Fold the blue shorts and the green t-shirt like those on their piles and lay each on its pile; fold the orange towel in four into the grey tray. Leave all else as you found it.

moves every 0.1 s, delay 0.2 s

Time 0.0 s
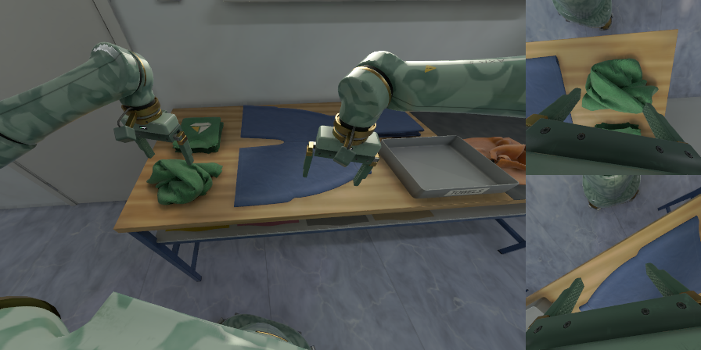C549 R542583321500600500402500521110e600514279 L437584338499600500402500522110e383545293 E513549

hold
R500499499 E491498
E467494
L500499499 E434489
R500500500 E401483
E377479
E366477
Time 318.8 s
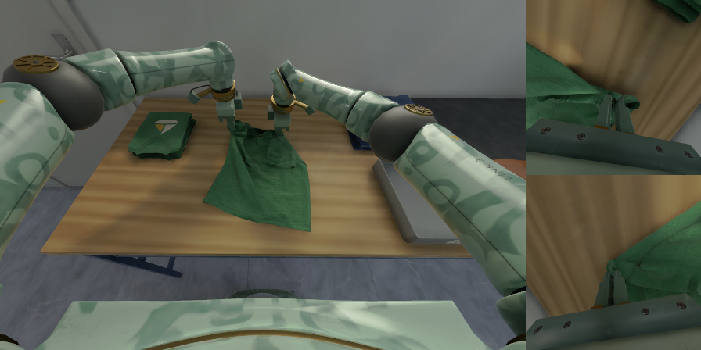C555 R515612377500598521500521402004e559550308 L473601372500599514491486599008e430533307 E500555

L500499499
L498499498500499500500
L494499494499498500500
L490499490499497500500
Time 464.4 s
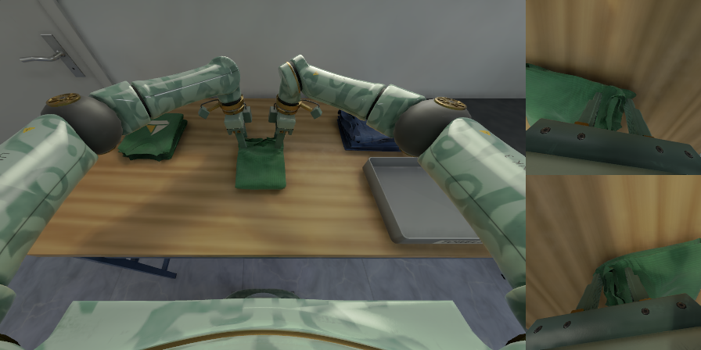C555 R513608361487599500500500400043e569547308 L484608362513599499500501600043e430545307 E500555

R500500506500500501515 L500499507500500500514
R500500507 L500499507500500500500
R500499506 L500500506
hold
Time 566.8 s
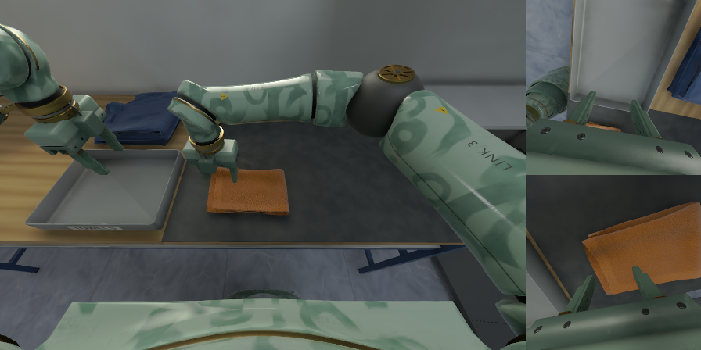C555 R473600319500600500599500488066e544535307 L413579316500600501500499600060e368528259 E500555

R522495493500517500500 L526504496501500500500
R523495492500517500500 L526503496e507494513
R522496492500516500500e522504501 L525503496
R522496493501516500500e522505500 L525504496
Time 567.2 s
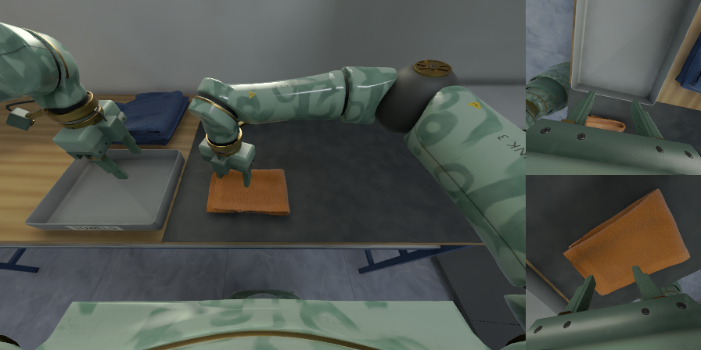C555 R483598316499600501593501464066e555535309 L424581315499600501499499600063e371527265 E500555

R522496493500517500500 L525504496501500500500
R522495493500517500500 L525503496501500499503
R522495492500516499500 L525504495
R521495493500516499500 L525504496
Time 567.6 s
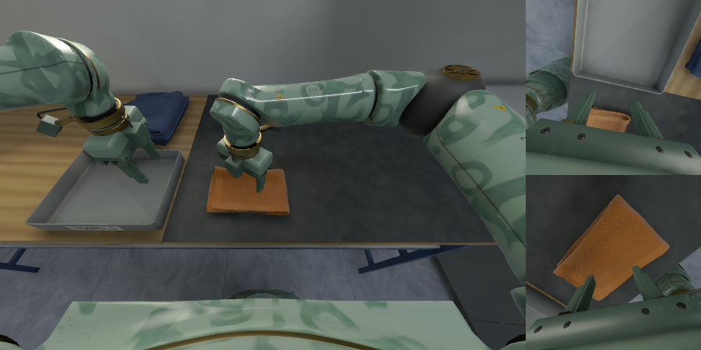C555 R492597313499600502581502442066e565536309 L435583313499600502499498600063e375525272 E500555

R521496493501517500500 L525504496501500500500
R521497493501517500500 L525504496
R517499493500516500500 L523506495
R512501494500516500500 L521509494
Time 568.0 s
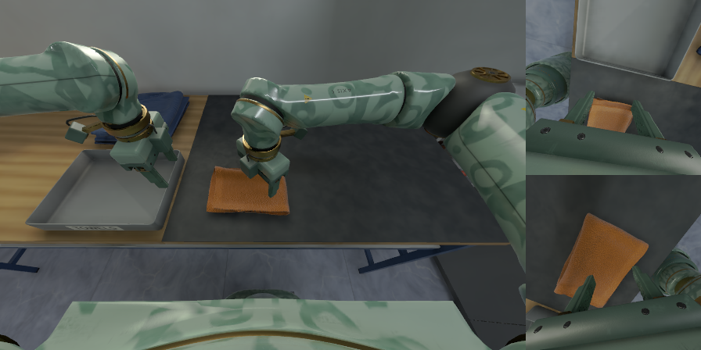C555 R501595310500600503564503423066e574537308 L446585312500600503499497600066e381524279 E500555

R509503495500516501500 L520511494501500500500
R508503495500516501500 L519511494
R509503495500516500500 L520511493
R509503495500516500500 L520511493
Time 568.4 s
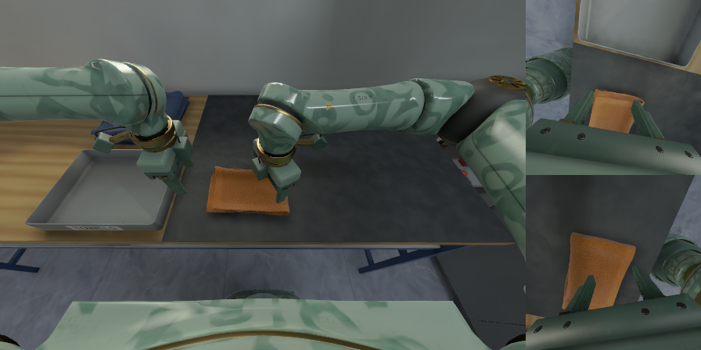C555 R507595308500600504544504410066e580539307 L455589310499600504499496600066e387525286 E500555

R509503495501516501500 L520511494
R509503495501516501500 L520511494
R509504495500516500500 L520512493501500499500
R508503495500515500500 L518510494
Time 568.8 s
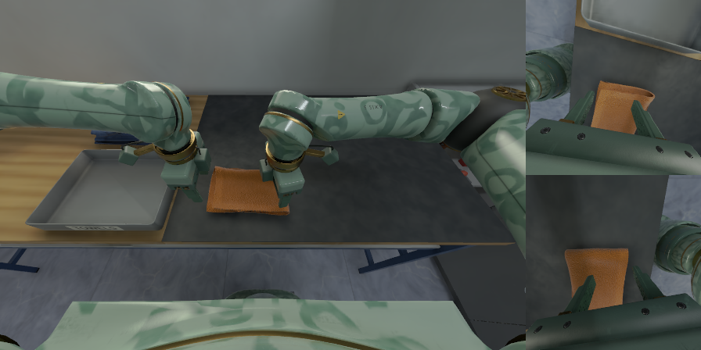C555 R511597306500600505521505402066e584542306 L463594307499600504500496600066e394526292 E500555

R505502496500510500500 L511506496
hold
L500500499500500500500
hold
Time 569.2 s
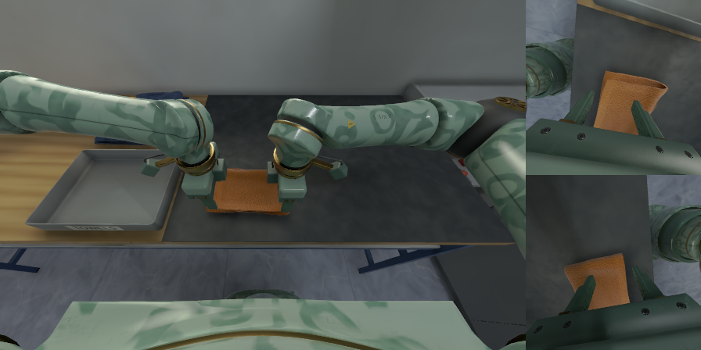C555 R514598304500600505500505400066e586545304 L470598305500600505500495600066e400529296 E500555

R500500500 L500500499
R499506500501500500500 L501505500501500500500
R497512499502500500500 L501512500502500500500
R496515499503500500500 L501515500503500500500
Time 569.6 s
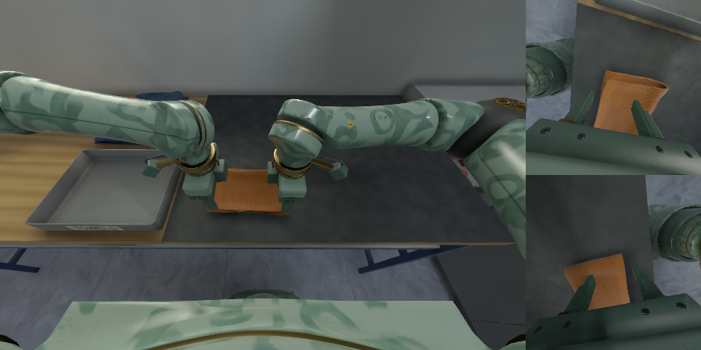C555 R514598304500600505500505400066e586545304 L471598305500600505500495600066e400529296 E500555

R497515498503500500503 L501515500
R497515498 L501515500502500500500
R497515499502499500500 L501515500503500500500
R498514499 L501514500
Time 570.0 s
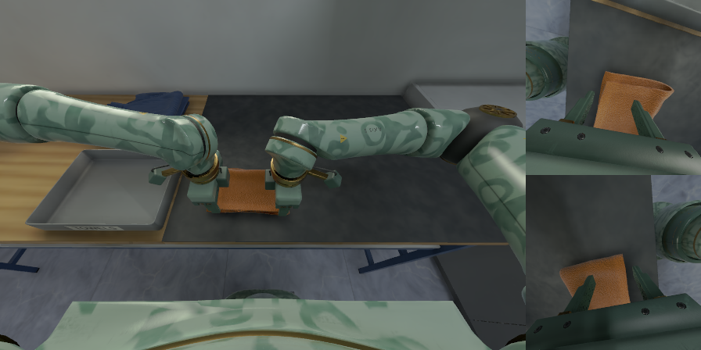C555 R513604304500600508500508400069e585548304 L471604305500600508500492600066e401533297 E500555

R500512499 L500513500
R500512500 L500512500
R500513500 L500512499
R500513500 L500512500
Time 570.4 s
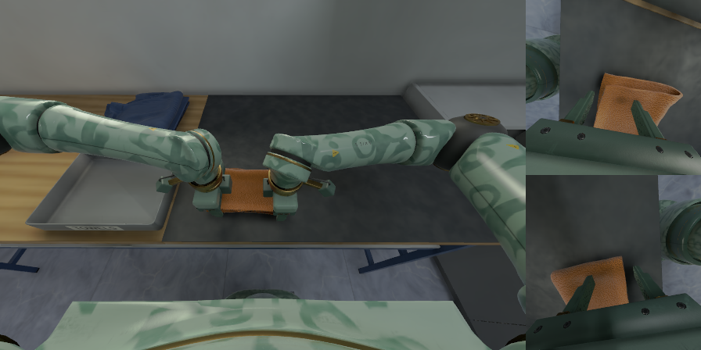C555 R512610304500599510501510401069e584552304 L471610306500599511500489599066e401537298 E500555

R500511500500500501494 L500512500500500500496
R500508500 L500508501
R501504501501501500494 L500504501501500500494
R501504501 L500503501
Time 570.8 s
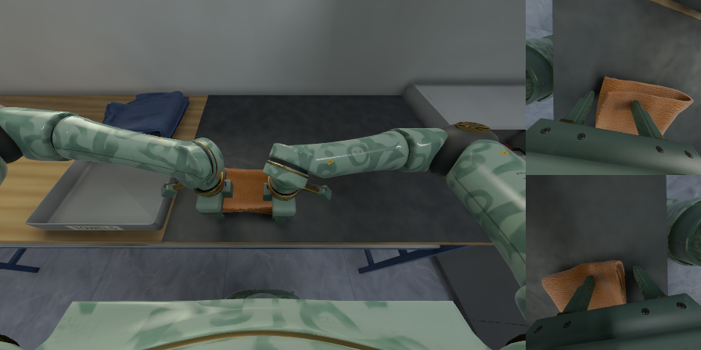C555 R512615304500599511501511401064e584555303 L471615306500599511500489599063e402541298 E500555

R501504501500500499494 L500503500500500500490
R502503501 L500503501500500500490
R502504501499500500490 L500504500499500500497
R501504501500500500490 L500504501499500500500
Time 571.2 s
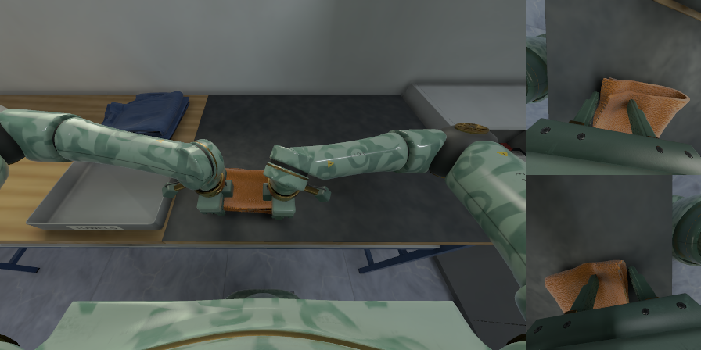C555 R512616305500599513501513401053e584555303 L471616307500599514500486599049e402541298 E500555

R501504501500500500497 L500504501499500500492
R501504502 L500504502500500500500
R502504502499501499492 L500504500500500500494
R502505502500501499500 L500504501
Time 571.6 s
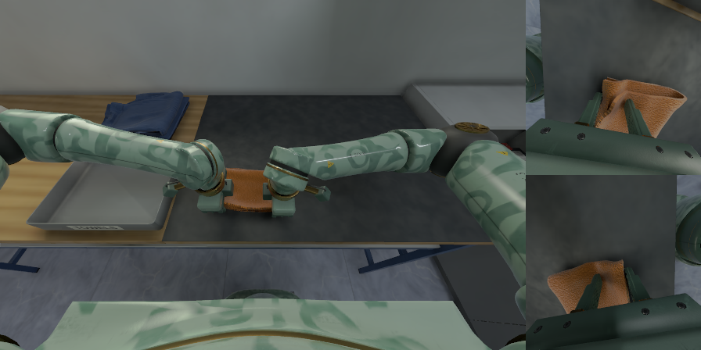C555 R512616306499599515501515401042e584555303 L471616308500599515499485599040e402541298 E500555

R501505501500500500495 L500504501499500500493
R502505502
R502505502499500500492 L500505500499500500493
R501505503500501499500 L500505502500500500500
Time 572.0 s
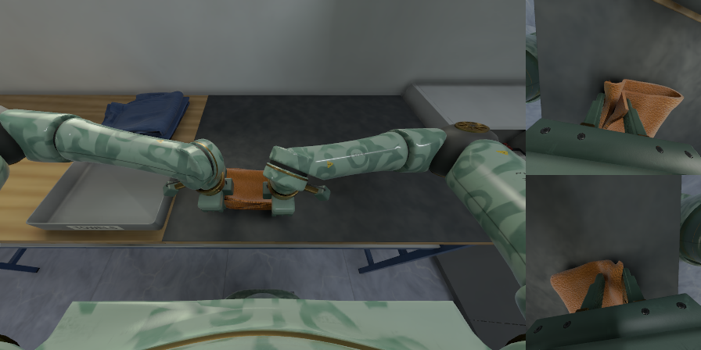C555 R512616307499599517501517401031e584555304 L471616310500599517499483599031e402542298 E500555

R501505501500500499493 L500505501500500500492
R501506502 L500505502
R501506502499500500490 L500506501499500500492
R501506503500500500490 L500506502500500500500
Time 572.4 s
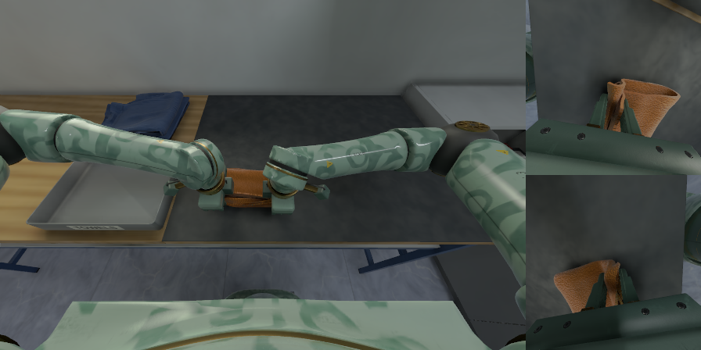C555 R512615309500598519500519402022e584555304 L471616311500598519499481598021e402542298 E500555

R501506502500500500491 L500506502500500500491
R501506502499500500491 L500506502499501500491
R501506501499500500491 L499506501499501500492
L499507501499500500492
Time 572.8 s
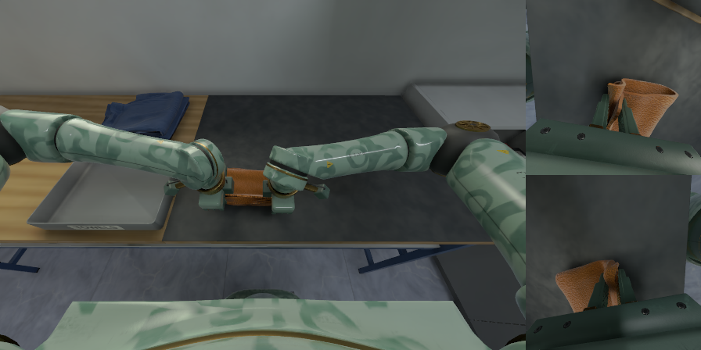C555 R512615310500598520501520402017e584554304 L471615311500598520499480598016e402542298 E500555

L499507501499500501492
hold
hold
L499507501499500500500
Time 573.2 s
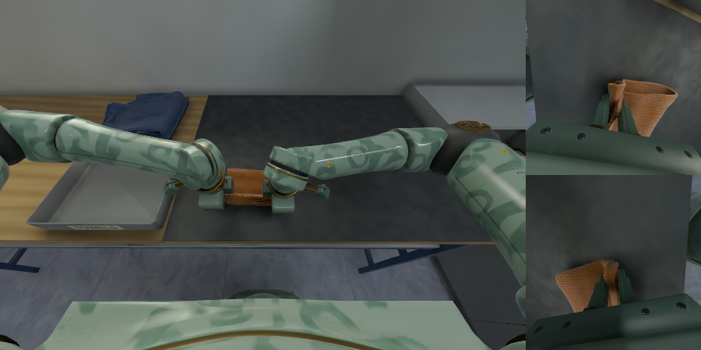C555 R512615310499598520501520402017e584555304 L471615311500598520500480598015e402542298 E500555

R501504502 L499504501
R501498502 L499498502
R501492503500501499500 L499493503500500500500
R501488503501501499492 L499489503501500500494
R501486503501500500493 L499485503501500501494
